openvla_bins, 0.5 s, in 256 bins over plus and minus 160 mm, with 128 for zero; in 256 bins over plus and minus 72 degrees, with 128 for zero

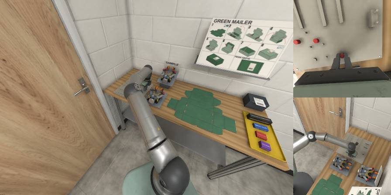R -13 -81 967, -10 67 74, 55 -58 60, 13. Base. Head -21 44. Camera 627, 0 -72 -69

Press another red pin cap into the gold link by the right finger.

129 128 128 127 129 127 53 128 128 128 128 128
